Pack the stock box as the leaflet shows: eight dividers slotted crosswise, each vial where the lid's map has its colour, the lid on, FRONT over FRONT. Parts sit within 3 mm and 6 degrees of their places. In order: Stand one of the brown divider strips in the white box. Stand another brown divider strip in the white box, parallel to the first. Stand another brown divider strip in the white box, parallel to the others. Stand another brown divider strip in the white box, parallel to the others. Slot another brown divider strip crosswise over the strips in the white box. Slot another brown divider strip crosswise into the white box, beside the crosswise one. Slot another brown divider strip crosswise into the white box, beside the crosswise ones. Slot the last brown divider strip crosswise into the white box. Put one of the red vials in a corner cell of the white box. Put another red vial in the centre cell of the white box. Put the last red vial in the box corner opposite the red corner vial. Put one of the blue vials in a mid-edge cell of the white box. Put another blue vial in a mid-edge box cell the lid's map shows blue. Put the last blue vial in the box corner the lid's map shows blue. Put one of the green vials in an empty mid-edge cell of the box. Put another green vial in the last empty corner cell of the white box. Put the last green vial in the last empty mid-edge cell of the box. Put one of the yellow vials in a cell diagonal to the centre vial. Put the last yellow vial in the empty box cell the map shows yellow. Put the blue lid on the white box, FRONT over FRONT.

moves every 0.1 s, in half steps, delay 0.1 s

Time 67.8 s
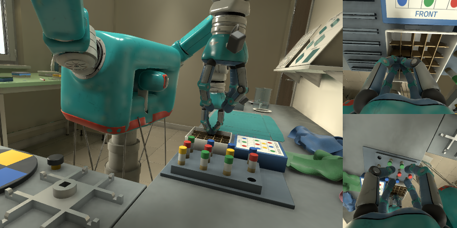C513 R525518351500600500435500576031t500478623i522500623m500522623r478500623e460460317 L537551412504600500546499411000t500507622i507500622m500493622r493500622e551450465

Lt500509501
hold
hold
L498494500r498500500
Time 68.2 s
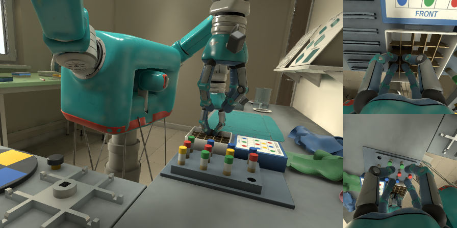C513 R525518351500600500435500576031t500478623i522500623m500522623r478500623e460460317 L537551412504600500546499411020t500517623i517500623m500483623r485500623e551450465

L498480500r498500500
L502462504
L515446522
R498500504 L531438543500500502500
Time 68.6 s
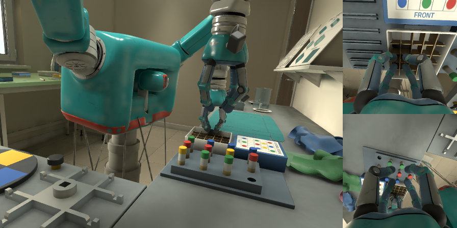C513 R525518351500600500435500576031t500478623i522500623m500522623r478500623e460460317 L539544414504600500546498411021t500517623i517500623m500483623r483500623e552446470

R491510520 L544444557e522470581
R483524538 L552454568500500504500e523476587
R472540559 L556458572500500504500
R464556577500498500500 L558460574500500504500
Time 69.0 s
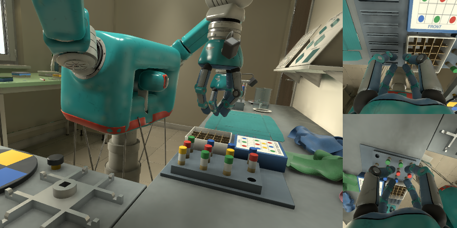C513 R523522357500600500435500576031t500478623i522500623m500522623r478500623e462461317 L548535426502600500546499411021t500517623i517500623m500483623r483500623e557441489

R464566581 L558462572500500504500
R466570573 L556462570500500504500
R477562549e540514511 L554462570500500504500
R487550526e528512507 L552462566498500504500
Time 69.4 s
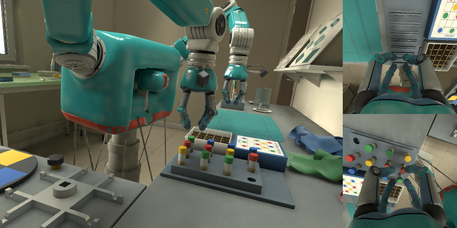C513 R515537373500600500434500575031t500478623i522500623m500522623r478500623e471464319 L561527441499600499546500411021t500517623i517500623m500483623r483500623e560442509

R494526510 L541470551
L527478535
L514488516
R500498500 L504494506502500500500
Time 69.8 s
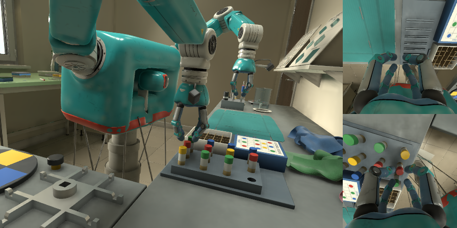C513 R514542375500600500434500575031t500478623i522500623m500522623r478500623e473465320 L570521451498600499546500411021t500517623i517500623m500483623r483500623e560443520

hold
hold
hold
hold
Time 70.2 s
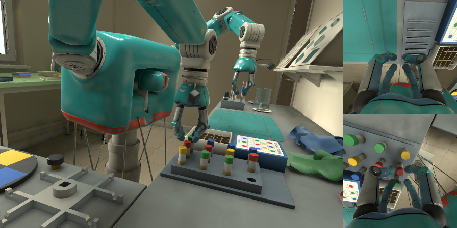C513 R514543375500600500434500575031t500478623i522500623m500522623r478500623e473465320 L570521451498600499546500411021t500517623i517500623m500483623r483500623e560443519

R498510500500498500500t500505500i495500500m500495500r505500500 L498498500
R498522500
R498522500t500505500i495500500m500494500r505500500
R500514500t500505500i494500500m500494500r506500500
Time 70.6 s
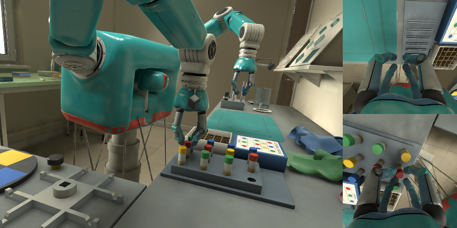C513 R514546374500600501434499575022t500483623i518500623m500518623r482500623e474467319 L570521451498600499546500411021t500517623i517500623m500483623r483500623e560443519

R498506502t500505500i495500500m500494500r505500500
Rt500505500i494500500m500494500r506500500
Rt500500499i494500500m500499500r506500500
Rt500503498i495500497m500494497r505500497
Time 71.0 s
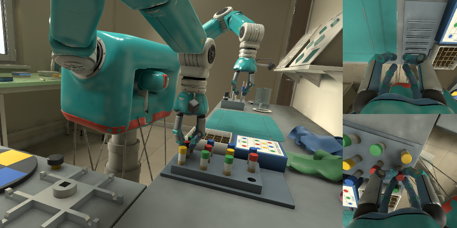C513 R514547375500600501434500575015t500486624i514500624m500514625r486500624e475467319 L570521451498600499546500411021t500517623i517500623m500483623r483500623e560443519

Rt500509496i488500493m500486493r512500493
R500496500t500514493i481500488m500480488r518500488
R500478500t500514493i480500488m500479487r519500488
R500456500
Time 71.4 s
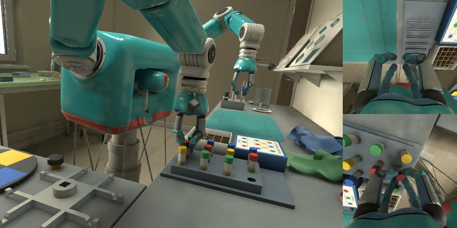C513 R515545374500600501433499575012t500487623i513500623m500513623r488500623e474467319 L570522451498600499546501411021t500517623i517500623m500483623r483500623e560443519

R498432500m500480488r518500489
R498418504
R502428516e490462514
R505448534
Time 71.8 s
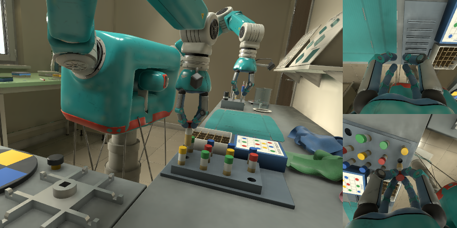C513 R515530377500600500434500575012t500487623i513500623m500513623r488500623e470460321 L570521451498600499546500411021t500517623i517500623m500483623r483500623e560443519

R512472564
R517492587500502500500
R517504591e574486560
R514510576e562490556
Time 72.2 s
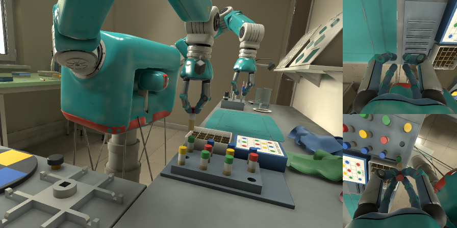C513 R518529394500600500434500575012t500487623i513500623m500513623r488500623e483456331 L570522451498600499546501411021t500517623i517500623m500483623r483500623e560443519

R507520546
R501528518
R500520504
R498506500
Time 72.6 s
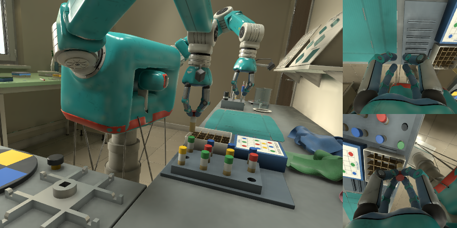C513 R519534398500600500434499575012t500487623i513500623m500513623r488500623e489457335 L570522451498600499546501411021t500517623i517500623m500483623r483500623e561443519

R498498500
hold
R500498500
R498506500498500502500
R498514502494500504500
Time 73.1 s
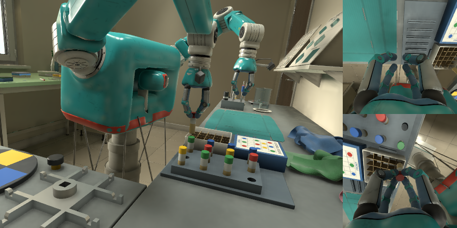C513 R519534398500600500434500575012t500487623i513500623m500513623r488500623e490457335 L570521451498600499546500411021t500517623i517500623m500483623r483500623e560443519

R498522502
R498528500
R496534500
R498536500t500513492m501481488r517499490
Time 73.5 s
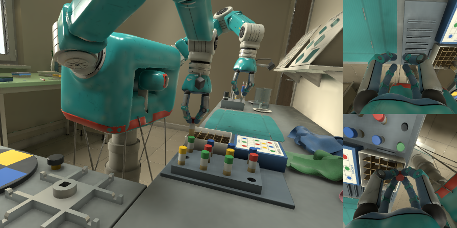C513 R519541398498600498434500575012t500487623i513500623m500513623r488500623e493460337 L570521451498600499546500411021t500517623i517500623m500483623r483500623e560443519

R500534502e512514502
R498526502e510510506
R498512502
R498502500
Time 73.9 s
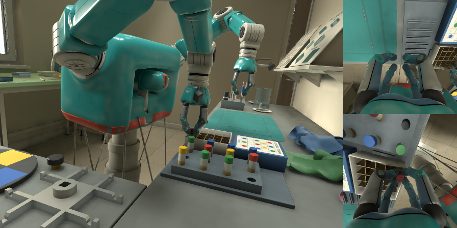C513 R519547398498600498434500575012t500487622i513500623m500513623r488500623e495463338 L570522451498600499546500411021t500517623i517500623m500483623r483500623e560443519

hold
hold
Rt500510495i484499491m501485492r513499493
R500500502t500503499i494500498m500495498r505500498
Rt500499500i501500500m500501500r499500500
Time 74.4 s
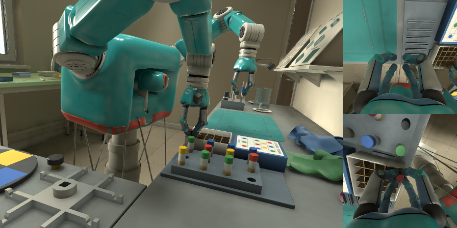C513 R519547398498600498434500575014t500486623i514500623m500513623r487500623e495463337 L570521451498600499546500411021t500517623i517500623m500483623r483500623e560443519

Rt500498500i502500500m500502500r498500500
R498500500t500497500i503500500m500503500r497500500
Rt500496500i504500500m500504500r496500500
R498496500t500493500i507500500m500507500r493500500
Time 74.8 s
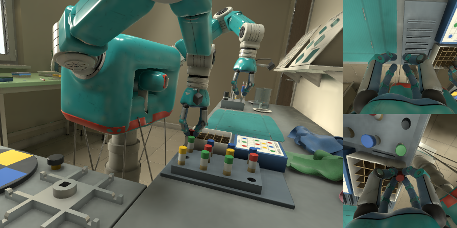C513 R519547398498600498434500575020t500483623i517500624m500516623r484500623e495463337 L570522451498600499546500411021t500517623i517500623m500483623r483500623e560443519

R498488500t500495500
R498474500i504500500
R500464498
R505460482
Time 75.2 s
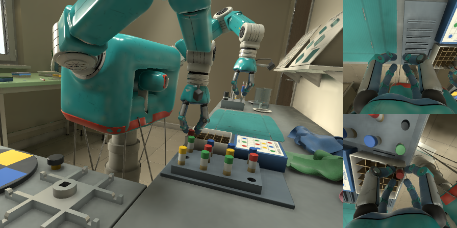C513 R519542397498600498434500575030t500478623i522500624m500522623r478500623e493461337 L570521451498600499546500411021t500517623i517500623m500483623r483500623e560443519

R509466462
R518480434502500498500
R522496415e448512446
R523506407502500498500e449518451
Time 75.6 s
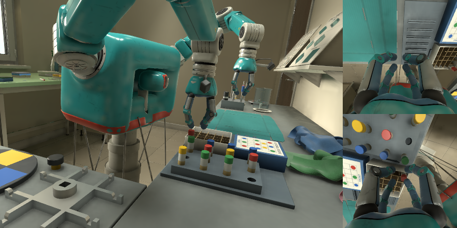C513 R523539385499600499434500575030t500478623i522500624m500522623r478500623e484462328 L570521451498600499546500411021t500517623i517500623m500483623r483500623e560443519

R522508415502498498500e455518459
R516514438
R509518464500500500500
R502512484
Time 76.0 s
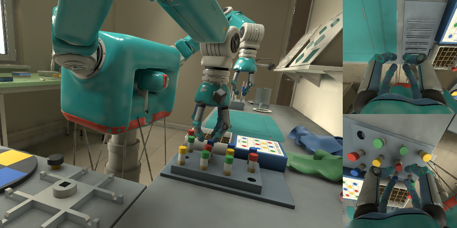C513 R527542371500600500434499575030t500478623i522500624m500522623r478500623e478465322 L570522451498600499546500411021t500517623i517500623m500483623r483500623e560443519

hold
hold
hold
R500510504t500504500i495500500m500495500r504500500
R500520504t500505500i494500500r505500500
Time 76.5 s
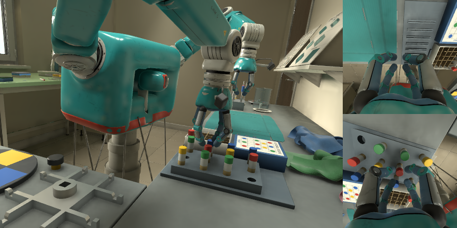C513 R527544370500600500434500575029t500479623i522500624m500521623r479500623e478466322 L570521451498600499546500411021t500517623i517500623m500483623r483500623e560443519

R500520502i494500500m500494500
R500512502t500505500i494500499m500494499r505500500
R498506502t500505500i494500499m500494499r505500500
Rt500505500i494500500m500495500r505500500
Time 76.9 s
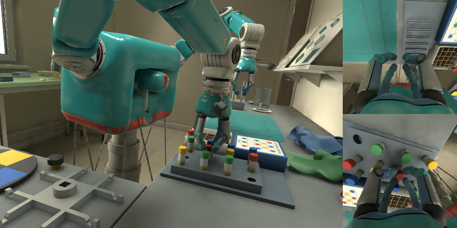C513 R527547371500600500434500575016t500485623i515500623m500515623r484500623e479468321 L570521451498600499546500411021t500517623i517500623m500483623r483500623e560443519

R498498500t500499500i499500500m500501500r505500500
Rt500503498i495500497m500495497r505500497
Rt500509495i488500493m500487493r512500493
R498496500t500513493i482500489m500483490r516500490
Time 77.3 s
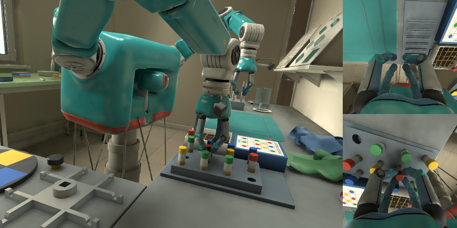C513 R527547370500600500434500575015t500486623i514500623m500514623r486500623e479468321 L570521451498600499546500411021t500517623i517500623m500483623r483500623e560443519

R498478502t500510495i486500492m500487493r513500493
R498456502t500509496i487500493
R500432500
R500416502e478460505
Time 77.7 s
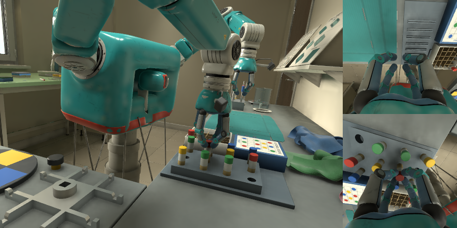C513 R527541371499600500434499575013t500487623i513500622m500513622r487500623e477465322 L570521451498600499546500411021t500517623i517500623m500483623r483500623e560443519

R502426516e492462514
R507448536e511474520
R514474566e541482537
R519490589e561486552
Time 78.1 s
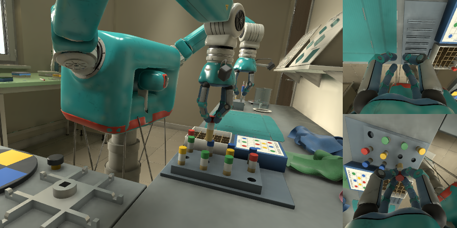C513 R528528376500600500434500575013t500487623i513500622m500513622r487500623e479458327 L570522451498600499546501411021t500517623i517500623m500483623r483500623e560443519

R521496603500502500500e568488562
R521500603e566490566
R519504593502500498500e558494566
R516510576
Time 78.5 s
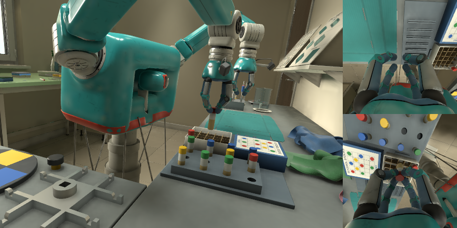C513 R533529399500600500434500575013t500487623i513500622m500513622r487500623e494456341 L570521451498600499546500411021t500517623i517500623m500483623r483500623e560443519

R509520546
R501526518
R498520502
R498506500
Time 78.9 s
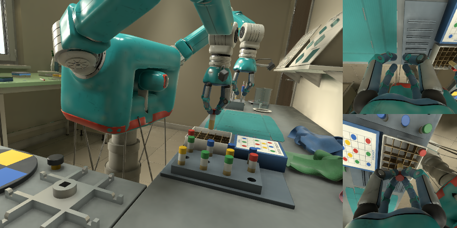C513 R534533405500600501434499575013t500487623i513500622m500513622r487500623e498458345 L570522451498600499546501411021t500517623i517500623m500483623r483500623e560443519

hold
hold
R498506500496500498500
R496516502494500498500
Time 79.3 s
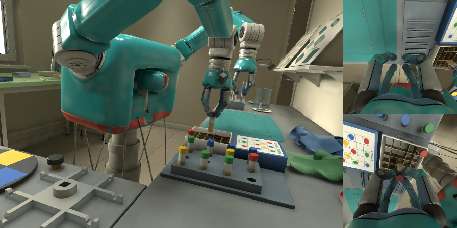C513 R534534405500600500434500575013t500487623i513500622m500513622r487500623e499459345 L570521451498600499546500411021t500517623i517500623m500483623r483500623e560443519

R496524502
R498528500
R498534500
R498536502e512514506
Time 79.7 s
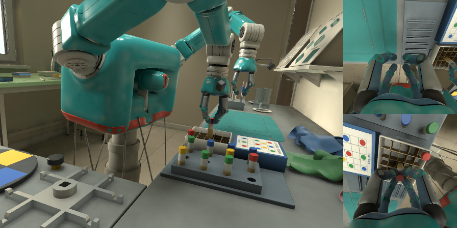C513 R534541405501600498434502575013t500487623i513500622m500513622r487500623e501462346 L570521451498600499546500411021t500517623i517500623m500483623r483500623e560443519

R498532502
R498526500t500509495m501488494
R498514500
hold
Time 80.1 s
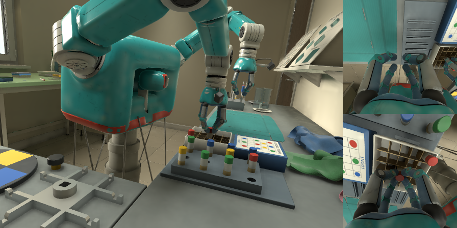C513 R534547405501600498434502575013t500487623i513500622m500513622r487500623e503464347 L570521451498600499546500411021t500517623i517500623m500483623r483500623e560443519

hold
R498498500t500507496i490500495m501491495r509500495
R500500500t500502499i497500499m500497499r503500499
Rt500499500i501500500m500501500r499500500
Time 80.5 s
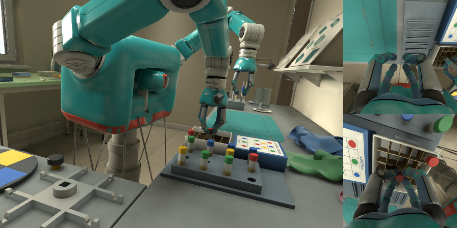C513 R534547405501600498434502575014t500486623i514500623m500514622r486500623e503464347 L570521451498600499546500411021t500517623i517500623m500483623r483500623e560443519

Rt500498500i502500500m500502500r498500500
Rt500497500i503500500m500503500r497500500
Rt500496500i504500500m500504500r496500500
R498496500t500494500i506500500m500506500r494500500
R498488502
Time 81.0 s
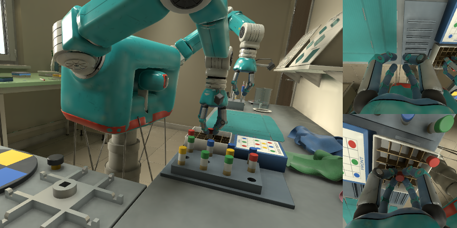C513 R534547405501600498434502575021t500482623i517500623m500517622r483500623e503464347 L570522451498600499546500411021t500517623i517500623m500483623r483500623e560443519

R498472502i504500500
R500458496
R511458472r499500500
R520468447m500501500
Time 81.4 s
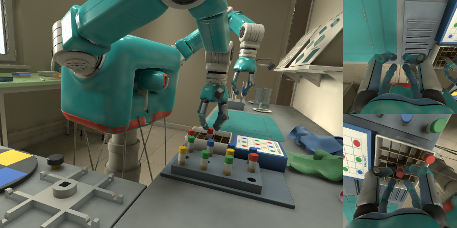C513 R534541404501600498434502575029t500478623i522500623m500521622r479500623e500461345 L570521451498600499546500411021t500517623i517500623m500483623r483500623e560443519

R530484421e469502457
R535496405e467510453
R537502399502500502500e469518453
R539502397
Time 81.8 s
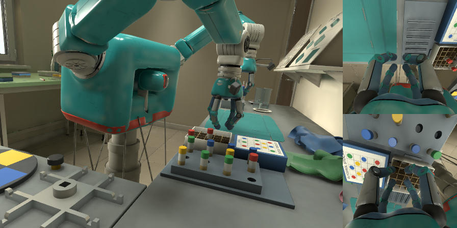C513 R543539384500600499434501575030t500478623i522500623m500522622r478500623e493464335 L570522451498600499546500411021t500517623i517500623m500483623r483500623e560443519

R539502399
R535506405500500500500
R526512431
R515518456500500500500
